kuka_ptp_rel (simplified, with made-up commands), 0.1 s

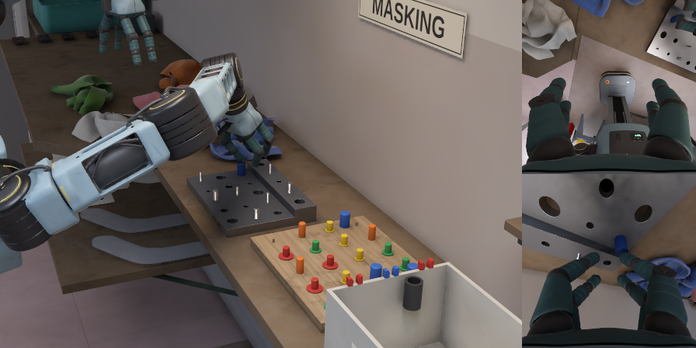R joints 117 25 -113 74 -78 66 127, 637 -119 68, 42 9 -90, -17 99 2, 26, tips 19 -20 131, 19 22 130, -19 20 131, -19 -20 131. L joints 147 5 -134 50 -27 107 -59, 485 105 271, 0 0 -100, 0 -100 0, 112, tips 19 66 131, 19 -66 131, -19 -66 131, -19 66 131. Torso joints 472. Base. Camera -342 -1242 667, 61 68 -40, 75 -67 0

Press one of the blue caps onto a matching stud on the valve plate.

R: PTP_REL {A1 1.81, A2 3.95, A3 -0.52, A4 4.62, A5 -0.89, A6 0.13, A7 1.66}
R: GRIP(6.2)
R: SET_thumb({thumb_x 0.0, thumb_y 8.5, thumb_z -3.0})
R: SET_index({index_x 0.0, index_y -14.5, index_z -5.6})
R: SET_middle({middle_x 0.0, middle_y -12.4, middle_z -5.0})
R: SET_ring({ring_x 0.0, ring_y 12.4, ring_z -5.0})
L: PTP_REL {A1 0.46, A2 0.27, A3 0.06, A4 0.71, A5 0.06, A6 -0.20, A7 0.24}
